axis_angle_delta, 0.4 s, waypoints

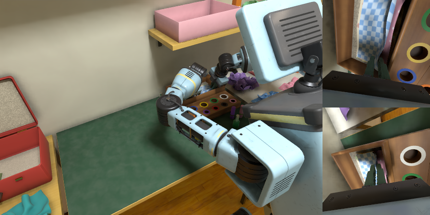R 661 -78 67, 38 0 -92, -92 0 -38, 6. L 662 92 68, 39 -1 -92, -92 0 -39, 12. Base. Camera -148 611 762, 72 -31 -63, -44 -89 -7

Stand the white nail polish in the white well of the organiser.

right position: -0.4 0.0 0.2; rotation: 0.10 0.99 0.09 0.5; gripper: 1.3
left position: -0.4 0.0 0.1; rotation: 0.44 0.89 -0.07 0.5; gripper: 1.3
base: 0.0 0.0 0.0
